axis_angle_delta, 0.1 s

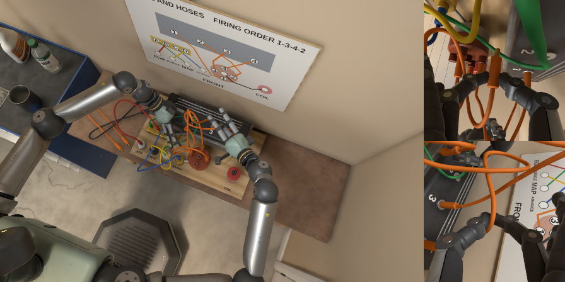R 655 -284 285, 51 79 -34, 19 28 94, 0, tips 0 -11 146, 23 78 145, 0 1 145, -23 87 141. L 636 -147 172, -11 -71 -70, 99 -11 -5, 7, tips 0 13 143, 23 -87 142, 0 -12 146, -23 -77 146. Base. Camera 308 -400 1309, 27 11 -96, 38 -93 0

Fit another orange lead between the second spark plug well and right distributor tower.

right position: -0.1 0.1 0.3; rotation: -0.37 -0.92 0.10 0.2; thumb: 0.0 1.4 -0.6; index: 0.0 0.0 0.0; middle: 0.0 -1.3 -0.8; ring: 0.0 0.2 -0.1
left position: 1.5 0.9 0.7; rotation: 0.04 0.02 1.00 2.5; gripper: 0.0; thumb: 0.0 -3.6 -2.6; index: 0.0 -0.2 -0.1; middle: 0.0 5.3 -4.9; ring: 0.0 0.0 0.0
base: 0.0 0.0 0.0
